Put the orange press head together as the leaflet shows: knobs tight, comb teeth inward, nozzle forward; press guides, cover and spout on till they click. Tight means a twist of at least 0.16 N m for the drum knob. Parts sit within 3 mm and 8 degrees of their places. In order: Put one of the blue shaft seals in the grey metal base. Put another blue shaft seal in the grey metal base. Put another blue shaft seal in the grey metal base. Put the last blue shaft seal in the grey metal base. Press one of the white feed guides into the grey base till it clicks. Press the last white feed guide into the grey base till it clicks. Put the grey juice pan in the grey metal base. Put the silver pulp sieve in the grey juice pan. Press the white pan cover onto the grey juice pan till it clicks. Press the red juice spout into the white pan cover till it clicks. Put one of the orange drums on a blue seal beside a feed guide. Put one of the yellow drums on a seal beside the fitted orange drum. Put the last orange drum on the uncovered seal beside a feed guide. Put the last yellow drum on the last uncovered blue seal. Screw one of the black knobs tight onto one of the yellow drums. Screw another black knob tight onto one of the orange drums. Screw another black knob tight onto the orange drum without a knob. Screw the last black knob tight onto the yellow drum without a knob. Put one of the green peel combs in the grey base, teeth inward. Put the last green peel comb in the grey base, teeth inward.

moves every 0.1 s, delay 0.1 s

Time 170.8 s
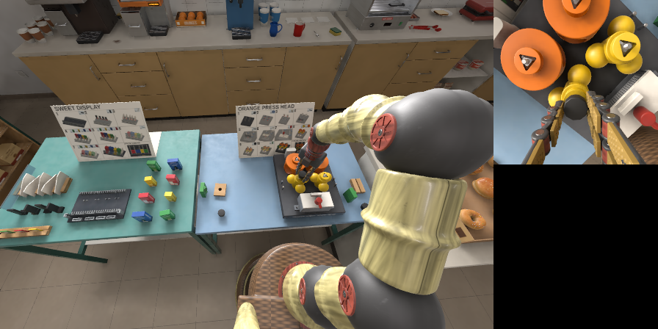C557 R568687354500600500565500424034e558540283

R501501498500556501500
R502501497500556501500
R502501497500556501500
R502501497500557500500
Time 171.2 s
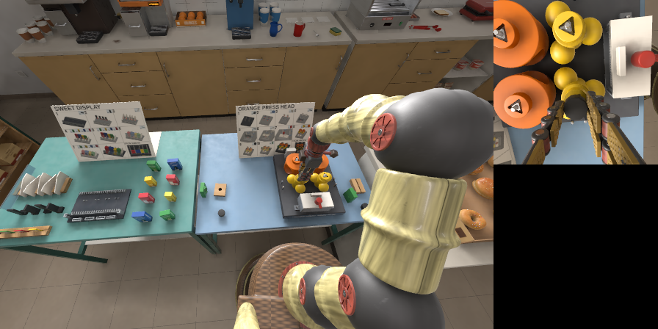C557 R568687354500600500490500401034e558540283

R502501496500557500500
R501501496500556500500
R501501496500556500500
R501501496500556500500
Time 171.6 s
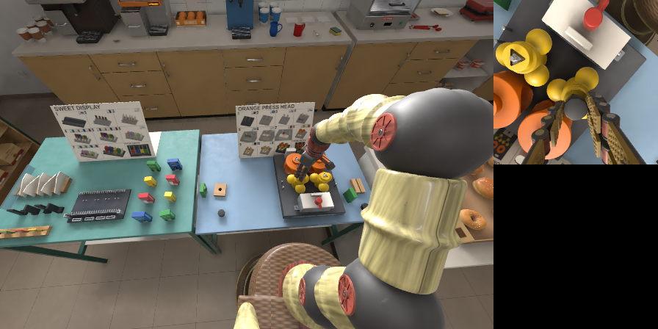C557 R568687354500600500420500440034e558540283

R501501495500556500500
R501501495500557501500
R500501495500557501500
R500501495499556501500
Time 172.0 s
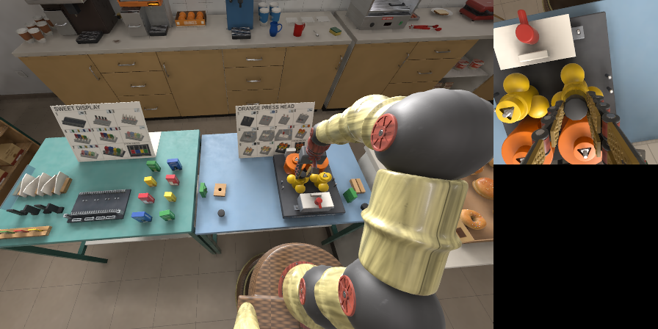C557 R568687354501600501402500518033e558540283

R500501495499556501500
R499501495499556501500
R499501496500556502500
R499501496500556502500
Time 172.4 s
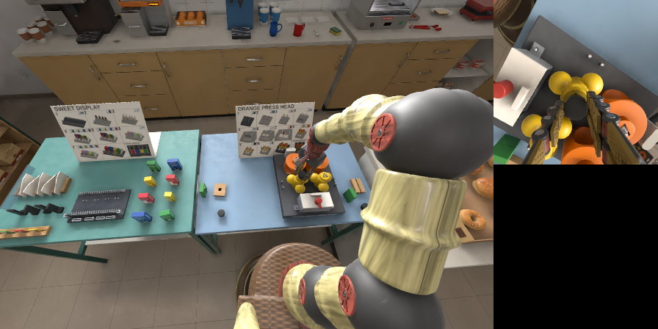C557 R568687354502600500445501584034e557540283

R499501496500557502500
R499501496500557501500
R498501497501556501500
R498501497501556501500
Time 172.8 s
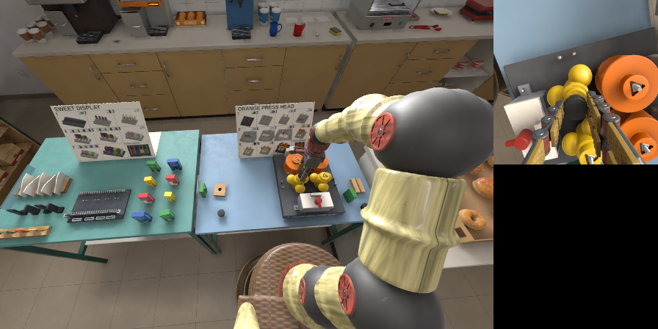C557 R568687354501600499525500597034e557540283

R499500497501556501500
R499500498501556501500
R499500498500556500500
R499500498500553500514
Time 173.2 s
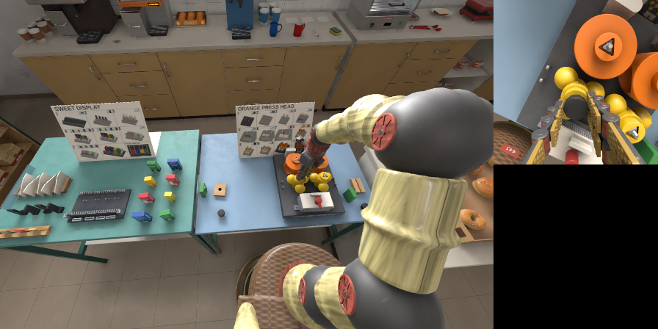C557 R568687354500600500587500549034e558540283

R499500498500534500511
R500500498500513500500
hold
hold
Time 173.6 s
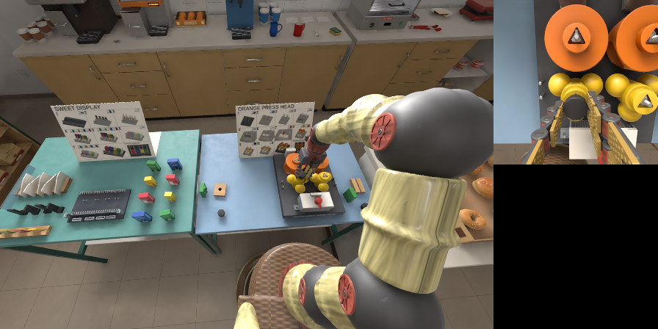C557 R568688353500600500599500510036e558540284

R500499499
R500499499500496500500
R500499499500476500500
R501498499500454500500
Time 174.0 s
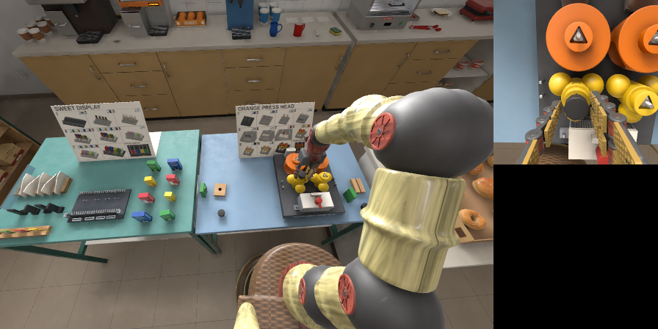C557 R568688353500600499599500517045e558540284

R501498499500443500500
R501498499500442500500
R500499499500441500500
R501499499500441500500
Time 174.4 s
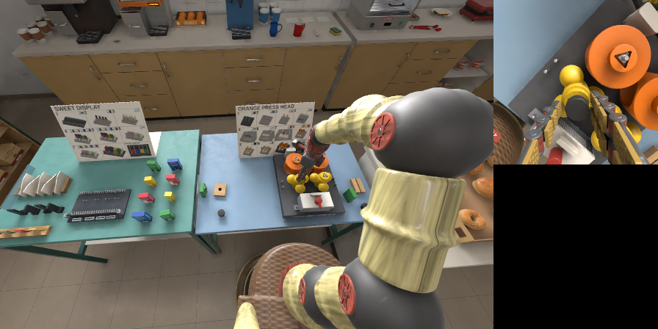C557 R568688353500600500555500583045e558540284

R501498499500441500500
R501498499500441500500
R500498499500441500500
R500499499500442500500
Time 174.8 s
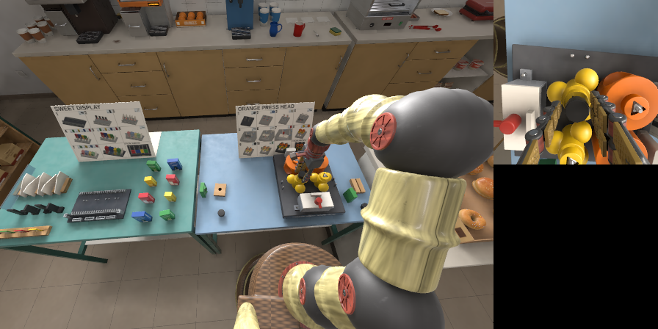C557 R568688353500600500471500596045e558540284

R501499499500442499500
R501499499500441499500
R501498499500441500500
R501498499500441500500
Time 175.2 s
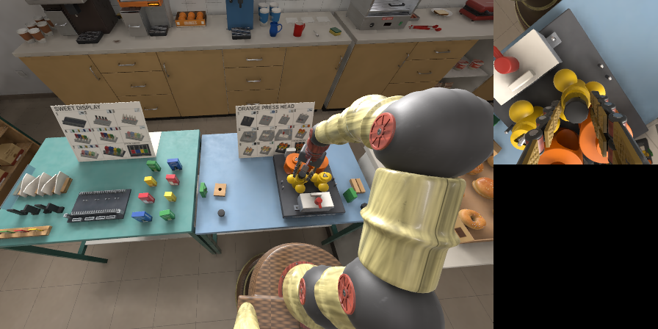C557 R568688353501600500408501540045e558540284

R501499499500441500500
R500499499500441500500
R500499499500441500500
R501498499501441500500
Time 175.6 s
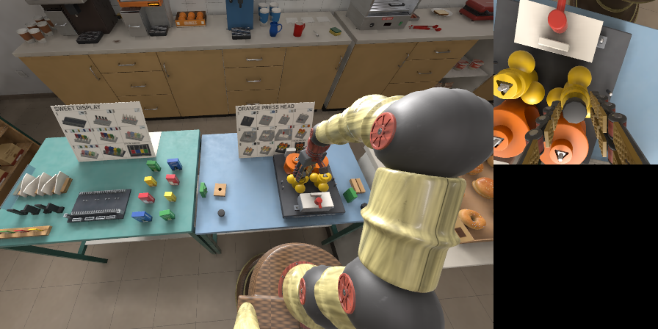C557 R568688353500600500410500456045e558540284

R501498499501441500500
R501498499500442499500
R500499499500442499500
R500499499500445500480
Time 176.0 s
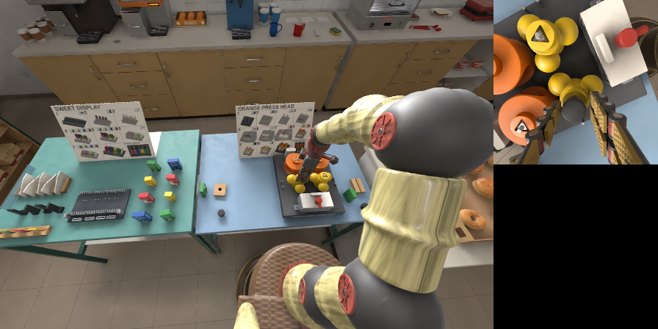C557 R568688353500600500476500403045e558540284

R501499499500464500500
R501498499501485500500
hold
hold
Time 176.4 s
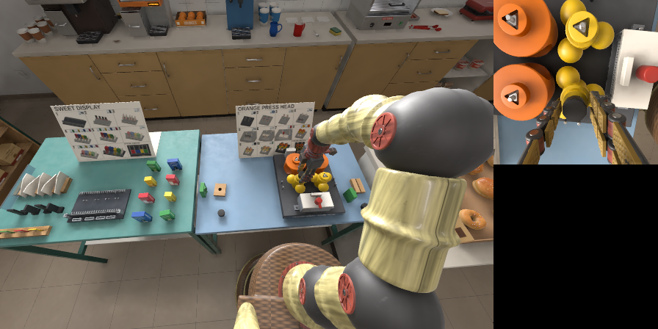C557 R568688353500600500519500402041e558540284

hold
R501499497499500500500
hold
hold
